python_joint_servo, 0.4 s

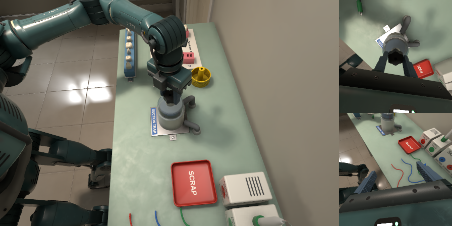R joints -11 43 42 144 -83 90 -39, 315 -258 162, 49 63 -60, 87 -41 28, 110. L joints 94 28 -81 84 -88 101 102, 511 126 150, 0 0 -100, 71 -70 0, 40. Torso joints 364. Base. Camera 490 -208 609, 3 51 -86, 100 -9 -2
right.servo_j([-0.198, 0.753, 0.736, 2.507, -1.456, 1.570, -0.679])
right.gripper.move(0.110)
left.servo_j([1.633, 0.497, -1.411, 1.473, -1.538, 1.762, 1.774])
left.gripper.move(0.040)
torso.move(0.364)
base.move(0.000, 0.000, 0.000)

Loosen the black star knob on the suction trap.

right.servo_j([-0.191, 0.761, 0.737, 2.506, -1.450, 1.571, -0.671])
left.servo_j([1.664, 0.493, -1.450, 1.460, -1.512, 1.747, 2.695])
left.gripper.move(0.030)
torso.move(0.362)
